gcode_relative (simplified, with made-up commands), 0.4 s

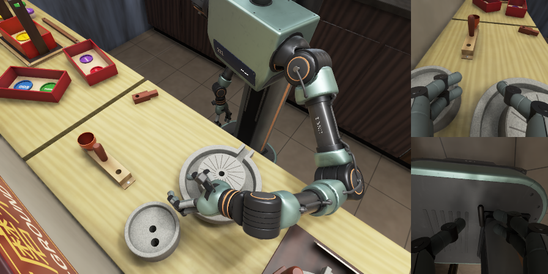R -33 -162 349, -4 27 -96, -99 -14 0, 40, tips 0 -29 146, 12 28 147, -12 28 147. L 511 281 911, 28 -77 -57, -94 -34 0, 50, tips 0 34 146, 12 -33 147, -12 -33 147. Base. Camera 629 511 1491, -36 -46 -81, -82 58 4

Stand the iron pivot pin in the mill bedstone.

T1 G91 G1 X0.0 Y0.0 Z0.0 A0.0 B0.0 C0.0 S15.3
T1 M100 (thumb) 0.0 6.7 0.3
T1 M100 (index) 0.0 -30.5 -9.0
T1 M100 (middle) 0.0 -6.8 0.5
T2 G91 G1 X0.0 Y0.0 Z0.0 A0.0 B0.0 C0.0 S50.0
